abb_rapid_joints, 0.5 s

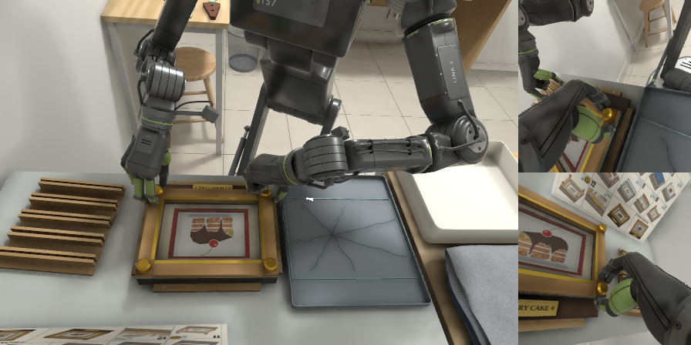R joints 19 21 -33 114 9 -87 34, 465 -121 857, 0 0 -100, 100 7 0, 31, tips 14 24 124, 24 70 125, 6 70 125, -10 39 62, -21 38 56. L joints 38 38 -52 105 83 -77 -56, 367 88 856, 0 -1 -100, 26 97 -1, 32, tips 15 -24 124, 23 -70 126, 6 -71 125, -9 -41 62, -21 -38 56. Torso joints 457. Base. Camera 828 209 1452, -64 -20 -75, -39 92 9
T_ROB_R: MoveAbsJ [19.5,20.5,-33.1,113.9,8.7,-86.6,34.1], vmax, fine, tool0;
T_ROB_R: g_MoveTo 31.3;
T_ROB_R: Set_thumb [13.8,23.7,123.8];
T_ROB_R: Set_index [24.2,70.1,125.0];
T_ROB_R: Set_middle [6.5,69.9,125.1];
T_ROB_R: Set_ring [-9.7,39.5,62.4];
T_ROB_R: Set_little [-20.9,38.1,56.3];
T_ROB_L: MoveAbsJ [37.8,37.7,-52.1,105.1,82.8,-77.1,-55.6], vmax, fine, tool0;
T_ROB_L: g_MoveTo 31.9;
T_ROB_L: Set_thumb [14.8,-23.7,124.0];
T_ROB_L: Set_index [23.4,-70.5,125.6];
T_ROB_L: Set_middle [6.1,-70.8,125.1];
T_ROB_L: Set_ring [-9.5,-40.7,62.5];
T_ROB_L: Set_little [-21.1,-38.5,56.4];
Set_torso [457.3];
Set_base [0.0,0.0,0.0];

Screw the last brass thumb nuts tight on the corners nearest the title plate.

T_ROB_R: MoveAbsJ [27.9,32.9,-35.4,104.6,50.9,-70.8,-11.2], vmax, fine, tool0;
T_ROB_R: g_MoveTo 16.2;
T_ROB_R: Set_thumb [14.6,31.4,124.2];
T_ROB_R: Set_index [23.6,60.8,125.4];
T_ROB_R: Set_middle [6.5,61.3,125.2];
T_ROB_R: Set_ring [-9.7,40.5,66.4];
T_ROB_R: Set_little [-20.9,39.1,59.3];
T_ROB_L: MoveAbsJ [21.1,39.4,-42.5,122.4,48.6,-68.4,-4.8], vmax, fine, tool0;
T_ROB_L: g_MoveTo 16.4;
T_ROB_L: Set_thumb [15.8,-34.3,123.0];
T_ROB_L: Set_index [23.5,-63.1,124.7];
T_ROB_L: Set_middle [6.2,-64.3,123.9];
T_ROB_L: Set_ring [-9.6,-40.6,63.7];
T_ROB_L: Set_little [-21.3,-39.3,57.9];
Set_base [-0.1,0.0,0.0];
